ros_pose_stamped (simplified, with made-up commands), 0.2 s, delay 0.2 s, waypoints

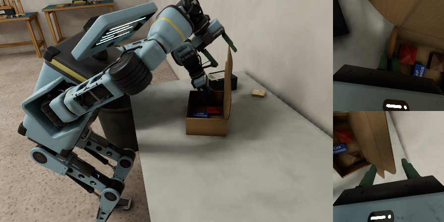R 658 -60 1108, 63 0 -77, 77 0 63, 70. L 617 117 850, 47 0 -89, -1 -100 0, 9. Base. Camera 597 -923 1396, -16 84 -51, 99 15 -7
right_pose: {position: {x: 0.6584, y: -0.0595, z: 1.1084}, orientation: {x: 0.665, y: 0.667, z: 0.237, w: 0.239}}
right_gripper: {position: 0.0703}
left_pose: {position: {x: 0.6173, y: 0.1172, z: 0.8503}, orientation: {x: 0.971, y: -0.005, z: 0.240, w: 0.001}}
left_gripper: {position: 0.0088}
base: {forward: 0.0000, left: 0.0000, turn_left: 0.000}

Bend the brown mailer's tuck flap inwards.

right_pose: {position: {x: 0.6731, y: -0.0601, z: 1.0933}, orientation: {x: 0.665, y: 0.666, z: 0.240, w: 0.238}}
left_pose: {position: {x: 0.6170, y: 0.1165, z: 0.8499}, orientation: {x: 0.971, y: -0.006, z: 0.240, w: -0.001}}
left_gripper: {position: 0.0000}
base: {forward: -0.0001, left: -0.0001, turn_left: 0.000}
